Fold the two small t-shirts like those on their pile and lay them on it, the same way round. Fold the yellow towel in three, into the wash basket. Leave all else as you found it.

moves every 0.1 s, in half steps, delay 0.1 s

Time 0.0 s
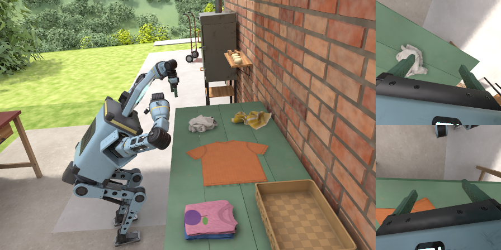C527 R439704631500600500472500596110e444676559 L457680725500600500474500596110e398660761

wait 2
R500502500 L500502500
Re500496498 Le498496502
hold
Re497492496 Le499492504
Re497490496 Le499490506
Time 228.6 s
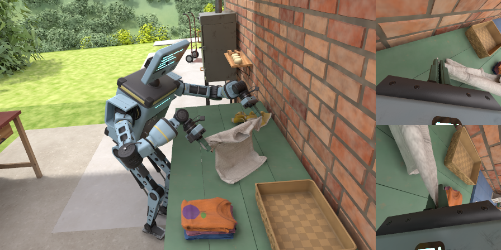C527 R506688540558573464548433444003e413676522 L587688621545567441435479427003e532680719

R467534535507500505500 L465534536507506501500
R467534532506498506500 L467534535507506501500
R467534532507498508500 L468536534508506502500
R467536532508500509500 L470536533508506502500
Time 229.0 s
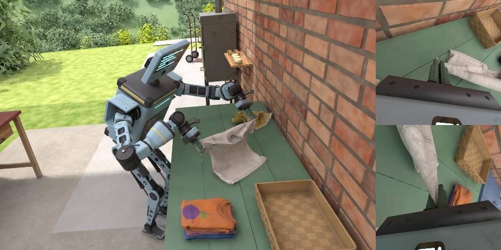C527 R499696547556576468551438441003e410679522 L580695629542570442432481429003e530684728

R469536531509500511500 L471536530508506502500
R469536531511498512500 L469536531508508502500
R468536529511498512500e490504499 L470536533508508502500
R468536529511500512500 L470536533508506502500e488498536
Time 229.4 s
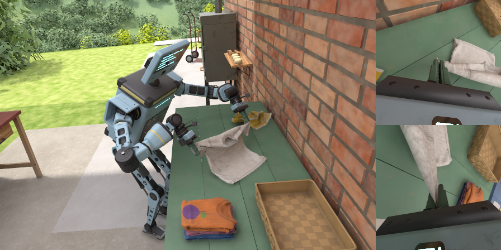C527 R492703554550582473556446438003e408682522 L573703636538574444429485431003e527685736

R468536529511500512500 L471536530508506502500
R468536529510498513500 L472536532510508501500
R466538530510498513500 L470538533510508501500
R467538532511500512500 L470536533508506502500
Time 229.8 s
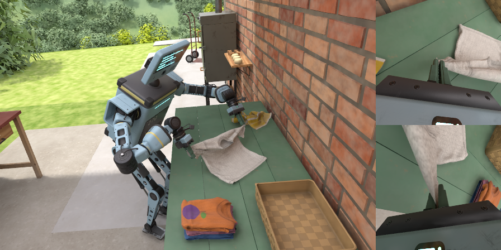C527 R485711560542588480561456434003e406684522 L566711643534578447426488434003e524685743

R468538529511500512500 L472538532508506502500
R468536529510498510500 L472538532510508501500
R468536529510498510500 L472538532510508501500
R468538529510500513500 L472538532508506502500
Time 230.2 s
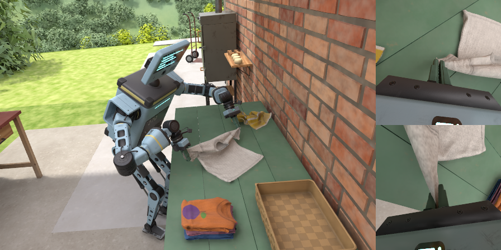C527 R478719567535593487565466432003e404687523 L560719650530581451422491438003e521685750

R468538529510500513500 L472536532507506501500
R469536531511498512500 L470538533510508501500
R470536528511498512500 L471536530510508501500
R475530521508500510500 L477530524
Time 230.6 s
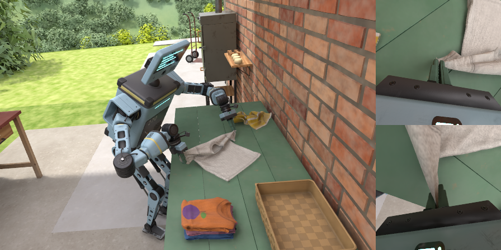C527 R471727574526596494568477430003e403691524 L553727657527585454419494441003e517685756

R482522517506500506500 L485522518505504502500
R491510509 L492510511
hold
L500500500
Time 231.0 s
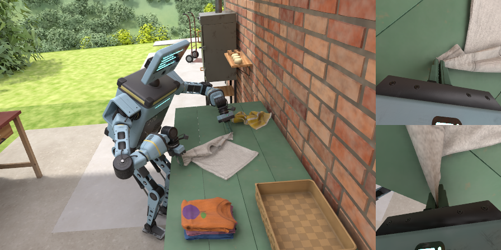C527 R467732577521598498569484430003e401693525 L550732661525587457418496444003e515684759

hold
hold
hold
hold
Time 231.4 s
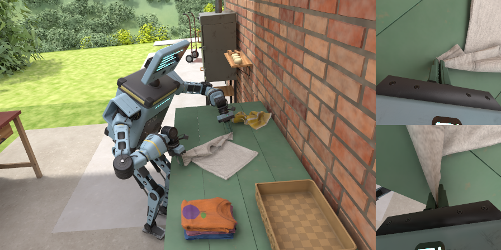C527 R467732577521598498569484430003e401693525 L550732661525587457418495444003e515684759

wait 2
E500508
E500529
R498500501 E500552
E500562
E500550
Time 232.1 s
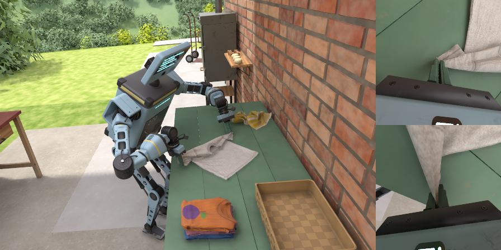C527 R467732577521598498569484430003e401693525 L550732661525587457418495444003e515684759

hold
hold
hold
hold
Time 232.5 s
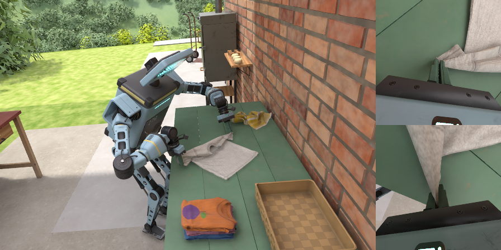C527 R467732577521598498569484430003e401693525 L550732661525587457418495444003e515684759

hold
hold
R499500498501500502517 L500500500500500500517
hold
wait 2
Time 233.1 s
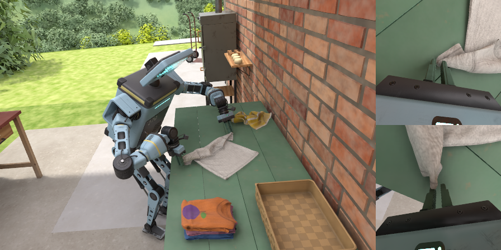C527 R467732577520598499569485430020e401693525 L550732661525587457418495444019e515684759

R501500502500500500514 L500500500500500500514
hold
R500500500
R494498494 L506498506
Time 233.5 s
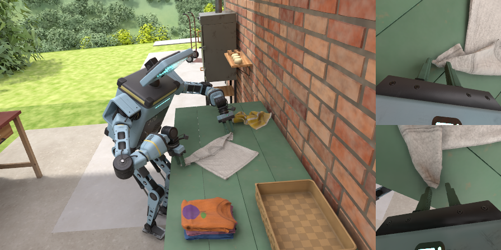C527 R467732577520598499569485430034e401693525 L550732661525587457418495444034e515684759

R488494486500500500503 L512496514500500500503
R484482484 L516482516
R483466486 L515464515
R487450489 L512448514
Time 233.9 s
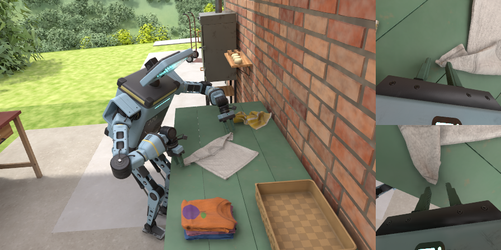C527 R465730575520598499569485429037e398691524 L552730663525587457418495444037e515683760

R492440491500500500503 L508440509500500500503
R496446493 L506446506501496502500
R498458492501498502500 L505458502501490506500
R500468491 L504470500503482510500
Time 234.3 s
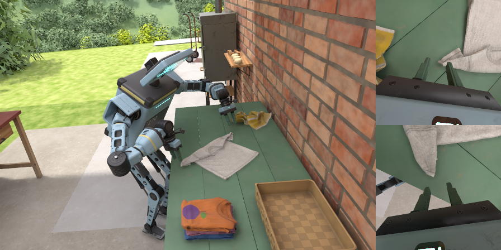C527 R463720573521598499569484430040e398685522 L554720665525587457418495443040e515678761

R501474490501496502500 L504474500504476511500
R501478490502496503500 L504478500503474514500
R501480490502496503500e500482496 L506478499503472514500
R501480490502496503500 L506480499503472514500
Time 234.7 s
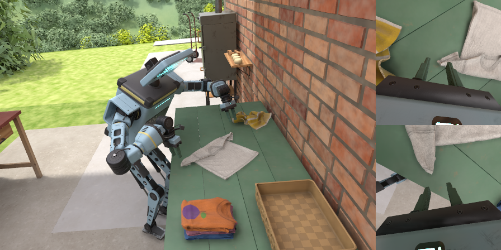C527 R463713571519598500571486431040e399682521 L555713665524590463429490430040e519678758

R503480489500496504500 L504480500504472516500
R503482489500496504500 L504482500504472516500
R506482490501496502500 L505482497505472513500
R505482488501496502500 L505484497505474513500
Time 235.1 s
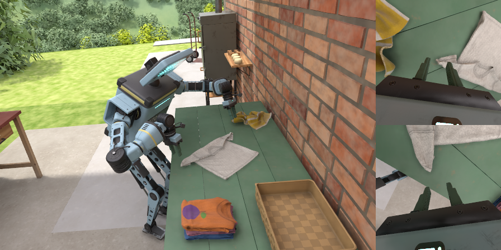C527 R463709569516599501574489433040e399679520 L556709665521593470445486418040e522678752

R505484488502496503500 L503484496504474516500
R506486490502496503500 L503484496504472516500
R508486489502496503500e505484497 L504486495505472513500
R508486489500496504500e503478494 L504488495505472513500
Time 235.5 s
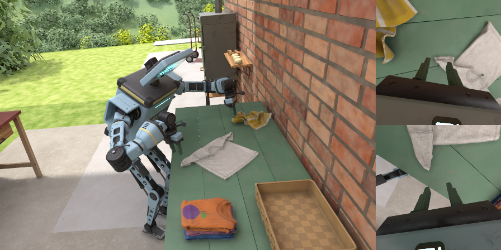C527 R464705566514599503576491436040e400678520 L557705664515596478467483407040e526677746

R509488488499496503500e504480495 L503488494503474514500
R511488487501496502500e506486499 L503488494503474514500
R511490487502496503500 L503490494503472514500e512484477
R512492489502496503500 L501492490504472516500e513474482
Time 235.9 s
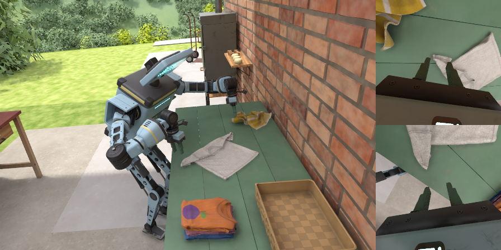C527 R466702564511599504578493438040e401674519 L558702663508598483488484402040e528677740

R514494488502496503500e509488500 L501492490504472516500e513472482
R516494487e508482498 L503492489505474513500e510474481
R516494487499496503500e511484499 L503494489505474513500e509480479
R518496488500496504500e514490501 L501496486503472514500e509484479
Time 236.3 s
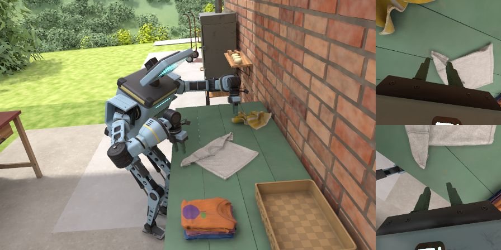C527 R469701561509599505580496440040e403671519 L558701661500599488510488401040e531671736

R520496487502496503500 L501498486503472514500e507484480
R518498488501496502500 L501498486504478511500e506484483
R513500490501498502500e510496501 L500498491503484510500
Re504490500 L499498494501490506500
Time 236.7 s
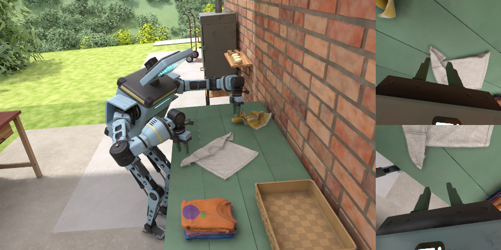C527 R473700558506600506582499443040e406670519 L559700658492599490530493405040e533667731

R503498498
hold
hold
hold
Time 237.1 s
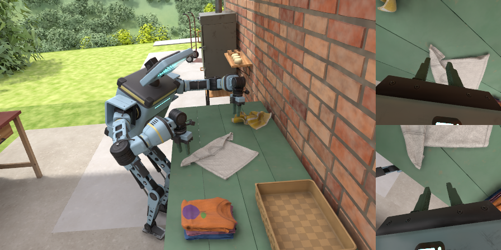C527 R474700557506600507582499443040e407669519 L558700657490599490535494406040e533667730

B494502498
B481507493
B467512486
L495496507 B456516482
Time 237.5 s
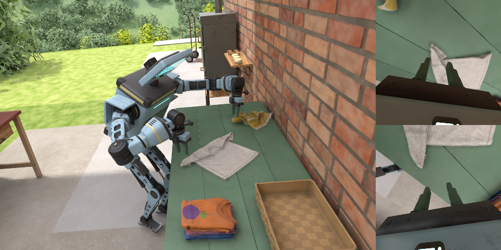C527 R470700560505600507581500442040e403669521 L556700658490599491533495406040e531667731

B453518481
B458516484
B471511488
B487504495
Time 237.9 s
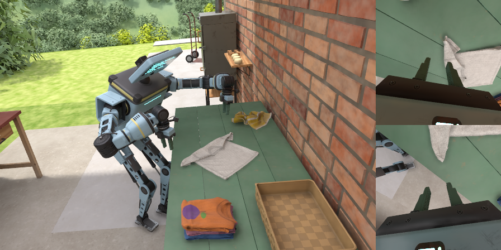C527 R451699573507600506578499437040e383669537 L541700667490599491528494404040e522667740

hold
hold
R502502499
hold
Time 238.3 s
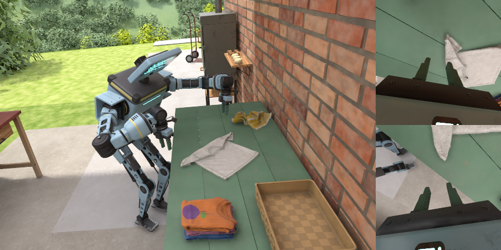C527 R450700573506600506578499437040e379669540 L541700667489599491528494404040e520667742

hold
hold
hold
R508500502500508500500 L501500494500502500500
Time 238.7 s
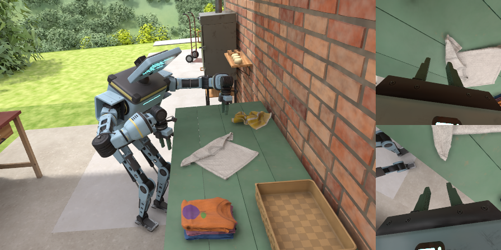C527 R450700573506600506578499437040e379669540 L541700667489599491528494404040e520667741

R518500505500516500500 L500500488502506499500
R529502507499524503500 L499502479501508497500
R535504510499532503500e537494505 L500504474501510497500
R538504511499534503500e537490505 L500506474502512496500
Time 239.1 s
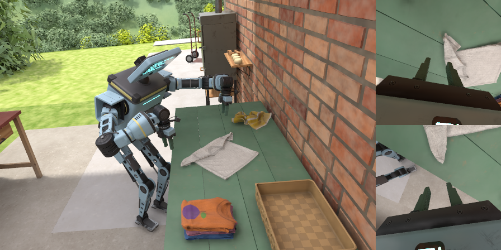C527 R454700575506600505568500427040e383669540 L540700664490599492524494403040e520667739

R538506511501534502500 L500506474502512496500
R537508512501536502500 L500506474501510497500
R535508510498536501500e534494509 L498508475501510497500
R534510511498534501500e532482508 L499510477502510496500
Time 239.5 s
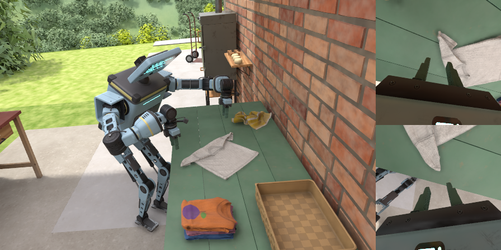C527 R462702577505600504546501411040e392668542 L540702658492599494515495401040e521667733

R534512511499534503500e533488510 L499512477502512496500
R534512511501534502500 L499512477501512497500
R532514512501534502500 L497514478501512497500
R530514514499534503500 L497514478502510496500
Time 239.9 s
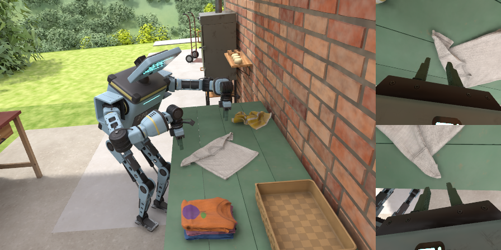C527 R469704579504600503525501403040e399666544 L540704654494600495508496400040e521667728

R529516512498536501500 L499516479502510496500
R531516511498536501500 L499516479501512497500
R529516512499534503500 L497518481501512497500
R530518514499534503500 L497518481502512496500
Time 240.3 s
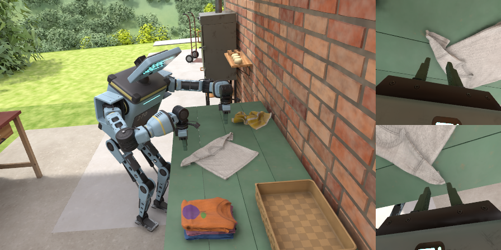C527 R476708583503600501495501400040e406668548 L540708649496600497498497400040e521668723

R528518513501534502497 L498518482502510496500
R528518513500534500500 L500516481501510497500
R527518511498534501500 L498518482501512497500
R525520512499536503500 L496520483502512496500
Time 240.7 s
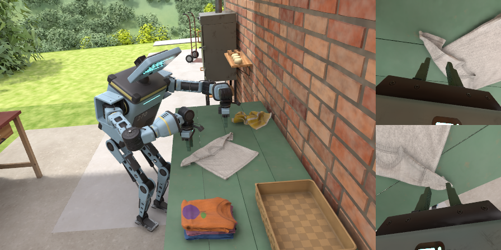C527 R482712585502600500470501405037e412670551 L539711645498600499490498401040e520670719

R525520512501536502500 L496520483502512496500
R526520514500534500500 L496520483502512499500
R525520512500534500500 L497522485500514500500
R523524514500534500500 L495524484500518500500
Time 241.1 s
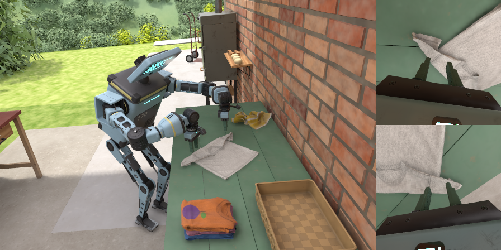C527 R488716588500600500446500416037e418672555 L538716641500600500480500402040e520671716

R522528515500534500500 L493526486500518500500
R522530515500534500500 L493530486500518500500
R522532515499536498500 L494532487500518500500
R520534513499536498500 L492534488500518500500
